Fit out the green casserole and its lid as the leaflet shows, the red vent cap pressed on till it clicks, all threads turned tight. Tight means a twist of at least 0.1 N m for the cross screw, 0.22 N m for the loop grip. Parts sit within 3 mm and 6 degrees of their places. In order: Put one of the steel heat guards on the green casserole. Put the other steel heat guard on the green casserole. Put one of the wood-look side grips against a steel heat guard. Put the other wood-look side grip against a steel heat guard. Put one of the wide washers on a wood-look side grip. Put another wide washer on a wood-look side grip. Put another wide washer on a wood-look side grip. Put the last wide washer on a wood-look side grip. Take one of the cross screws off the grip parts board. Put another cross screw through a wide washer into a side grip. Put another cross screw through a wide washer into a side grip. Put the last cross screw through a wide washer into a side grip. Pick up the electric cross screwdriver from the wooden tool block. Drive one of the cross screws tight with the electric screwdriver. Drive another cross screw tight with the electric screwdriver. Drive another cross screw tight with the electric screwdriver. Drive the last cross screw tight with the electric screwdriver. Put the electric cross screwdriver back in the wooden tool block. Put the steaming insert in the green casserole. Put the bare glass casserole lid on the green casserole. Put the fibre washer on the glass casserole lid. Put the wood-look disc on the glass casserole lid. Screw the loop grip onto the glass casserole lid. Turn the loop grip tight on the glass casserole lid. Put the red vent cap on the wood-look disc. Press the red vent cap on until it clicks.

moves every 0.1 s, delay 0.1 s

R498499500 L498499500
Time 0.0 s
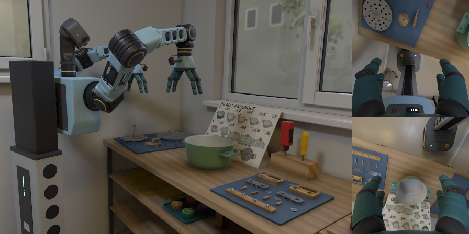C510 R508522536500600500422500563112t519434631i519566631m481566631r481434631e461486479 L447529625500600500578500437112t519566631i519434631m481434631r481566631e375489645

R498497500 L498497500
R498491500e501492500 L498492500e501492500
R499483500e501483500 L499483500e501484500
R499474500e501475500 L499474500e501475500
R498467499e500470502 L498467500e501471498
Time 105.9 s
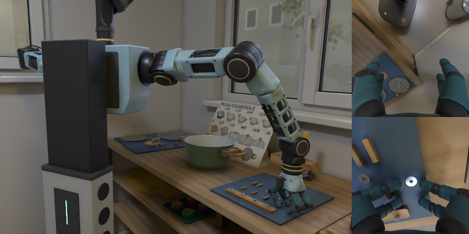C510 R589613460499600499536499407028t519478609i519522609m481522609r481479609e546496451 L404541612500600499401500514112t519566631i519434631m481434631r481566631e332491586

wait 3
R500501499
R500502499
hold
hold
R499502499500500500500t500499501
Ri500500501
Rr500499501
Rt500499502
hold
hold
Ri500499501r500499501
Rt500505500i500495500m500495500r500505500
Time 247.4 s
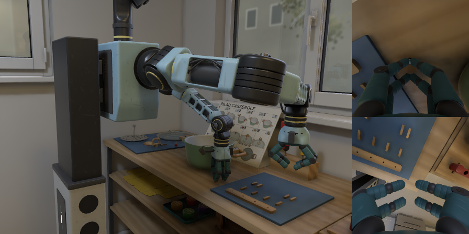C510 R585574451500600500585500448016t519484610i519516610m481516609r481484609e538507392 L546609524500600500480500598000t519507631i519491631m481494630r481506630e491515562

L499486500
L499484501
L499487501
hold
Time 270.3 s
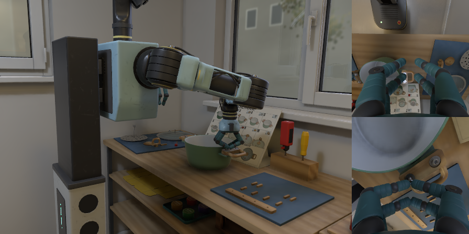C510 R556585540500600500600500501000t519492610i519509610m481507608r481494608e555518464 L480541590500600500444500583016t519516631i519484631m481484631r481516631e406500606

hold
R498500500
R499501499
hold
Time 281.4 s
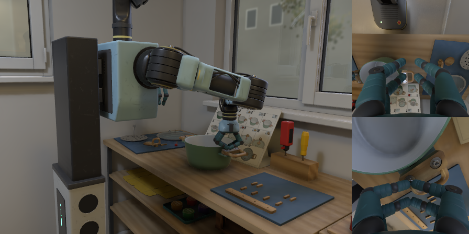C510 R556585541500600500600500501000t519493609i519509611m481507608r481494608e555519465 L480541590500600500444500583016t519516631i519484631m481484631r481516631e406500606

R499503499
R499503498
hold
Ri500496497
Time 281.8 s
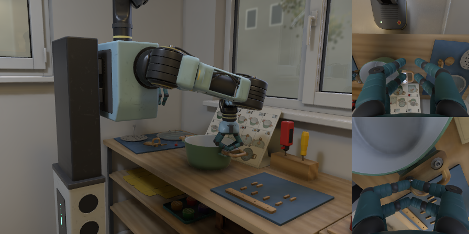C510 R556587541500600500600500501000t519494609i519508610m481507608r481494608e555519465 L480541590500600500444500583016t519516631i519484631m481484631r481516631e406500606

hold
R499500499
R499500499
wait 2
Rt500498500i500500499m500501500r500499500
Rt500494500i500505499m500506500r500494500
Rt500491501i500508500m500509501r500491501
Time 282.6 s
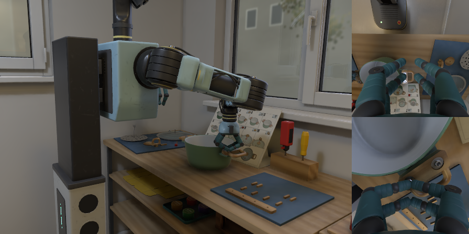C510 R556587541500600500600500501000t519494608i519508609m481507609r481493609e555519465 L480541590500600500444500583016t519516631i519484631m481484631r481516631e406500606

Rt500491501
hold
Rt500498500m500502500
hold
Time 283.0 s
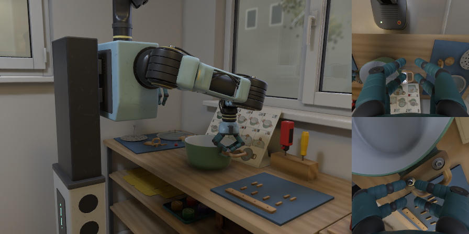C510 R556587541500600500600500501015t519484609i519515609m481515609r481485610e555519465 L480541590500600500444500583016t519516631i519484631m481484631r481516631e406500606

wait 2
R500492498
R500484498
R500476499
R500474499
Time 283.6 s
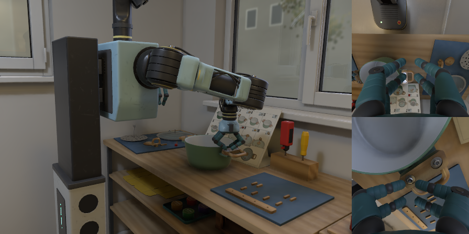C510 R556583540500600500600500501015t519484609i519515609m481515609r481485610e555518464 L480541590500600500444500583016t519516631i519484631m481484631r481516631e406500606

R499480499
hold
hold
hold
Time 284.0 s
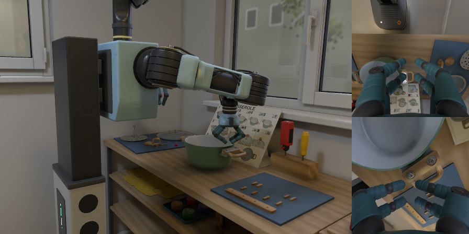C510 R556579541500600500600500501015t519484609i519515609m481515609r481485610e556516464 L480541590500600500444500583016t519516631i519484631m481484631r481516631e406500606

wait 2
Rt500495507i500506507m500506507r500494507
Rt500480518i500521518m500521518r500479518
Rt500463522i500539522m500539522r500461522
Rt500457515i500541516m500541516r500459516
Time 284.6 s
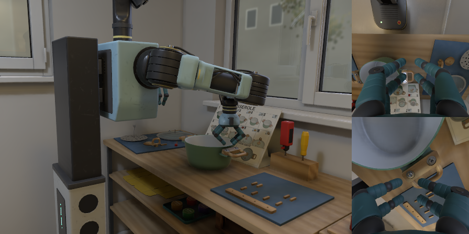C510 R556579541500600500600500501049t519467626i519532625m481531625r481468625e556516464 L480541590500600500444500583016t519516631i519484631m481484631r481516631e406500606

Rt500470505i500534506m500535506r500466506
Rt500486500i500520500r500480500
Rt500494499
Rm500503500
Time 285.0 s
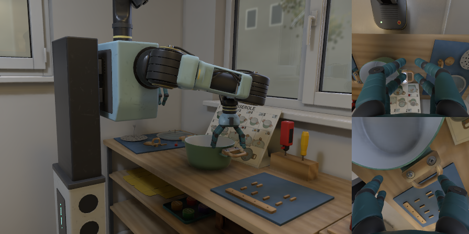C510 R556579541500600500600500501112t519436631i519565631m481565631r481435631e556516464 L480541590500600500444500583016t519516631i519484631m481484631r481516631e406500606

R500499499
R500495499
R500491499
R500487498
R500487498
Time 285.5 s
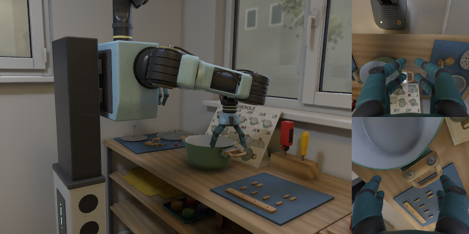C510 R556577541500600500600500501112t519434631i519566631m481566631r481434631e556515464 L480541590500600500444500583016t519516631i519484631m481484631r481516631e406500606

R499490498
R499494499
hold
hold
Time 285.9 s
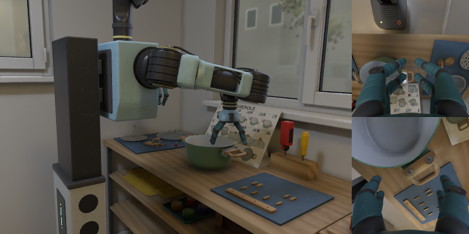C510 R556574540500600500600500501112t519434631i519566631m481566631r481434631e556514464 L480541590500600500444500583016t519516631i519484631m481484631r481516631e406500606

hold
hold
B499499504
B498498512
B497496521
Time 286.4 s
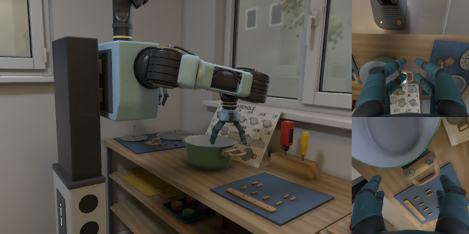C510 R555574542500600500600500502112t519434631i519566631m481566631r481434631e556514465 L478541590500600500443500582016t519516631i519484631m481484631r481516631e404500605

B496494529
B495491537
R500499498 B494490545
B493489553
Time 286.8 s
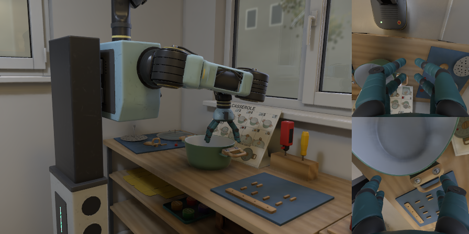C510 R548574549500600500599500512112t519434631i519566631m481566631r481434631e558514472 L467541589500600500435500576016t519516631i519484631m481484631r481516631e392500597

B492487560
B492485566
B491484571
B490484576
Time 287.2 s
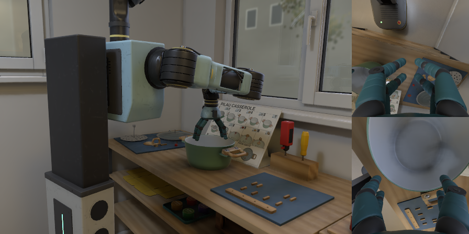C510 R535574560500600500595500530112t519434631i519566631m481566631r481434631e558514487 L448541584501600500422500562016t519516631i519484631m481484631r481516631e373500578

B489483580
B490482584
B489481586
B489480587
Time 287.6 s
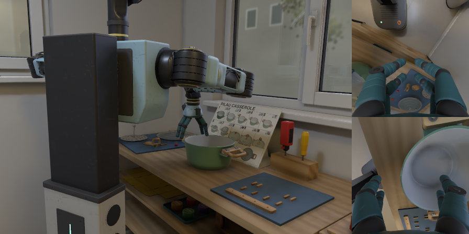C510 R514574570500600500585500552112t519434631i519566631m481566631r481434631e555514505 L424541574501600500409501542016t519516631i519484631m481484631r481516631e353500550

B489480587
B489481587
B489482586
B489482584
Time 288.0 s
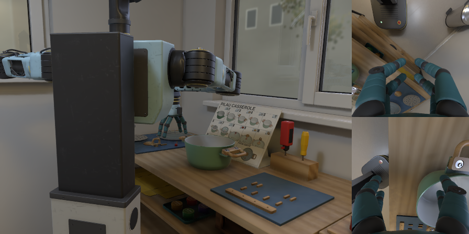C510 R492574576500600500570500571112t519434631i519566631m481566631r481434631e546514522 L404541556500600500402500519016t519516631i519484631m481484631r481516631e340500516

B490482581
B490483576
B491484571
B492486566
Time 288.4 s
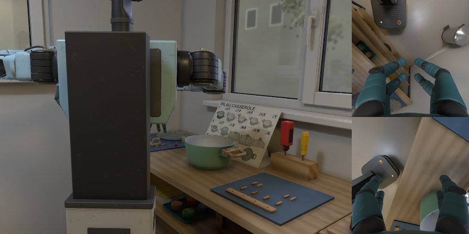C510 R471574576500600500552500585112t519434631i519566631m481566631r481434631e536514535 L389541537500600500400500496016t519516631i519484631m481484631r481516631e336500484

B492487560
B493489553
B494490546
B495492538
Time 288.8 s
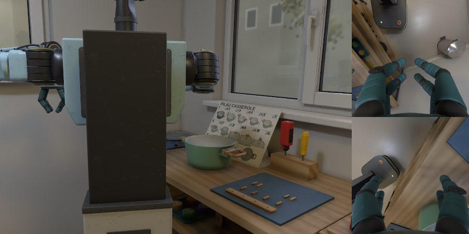C510 R456574573500600500538500592112t519434631i519566631m481566631r481434631e527514544 L381541522500600500402501481016t519516631i519484631m481484631r481516631e337500461

B496493530
B497495521
B498497512
hold
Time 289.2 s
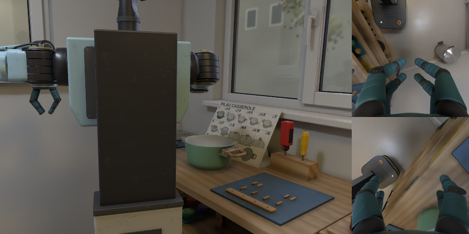C510 R450574571500600500532500595112t519434631i519566631m481566631r481434631e523514546 L379541515500600500403500474016t519516631i519484631m481484631r481516631e339500451

hold
hold
R514497498500508500500t500510500i500490500m500491500r500510500
R530495497500517500500t500512500i500487500m500488500r500512500
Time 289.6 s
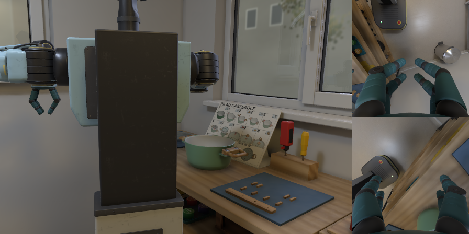C510 R450574571500600500533500594112t519436631i519565631m481565631r481435631e523514546 L379541515500600500403500474016t519516631i519484631m481484631r481516631e339500451

R552492497500531500500t500512500i500488500r500511500
R568490496500541500500t500511500i500489500m500490500r500511500
R579488495500548500500t500512500i500488500m500489500r500511500
R584487495499551500500t500511500i500488500m500489500r500511500
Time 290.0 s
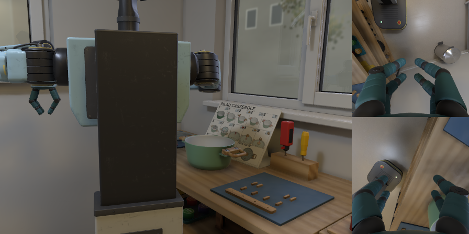C510 R469571570499600501567500574082t519452631i519550631m481551632r481449632e541513544 L379541515500600500403501474016t519516631i519484631m481484631r481516631e339500451

R586486494499552499500t500504500i500490500m500490500r500510500
R587487494499553499500t500504500i500496500m500497500r500504500
R587486494499553499500i500497500m500496500r500504500
R587487494499553499500i500497500
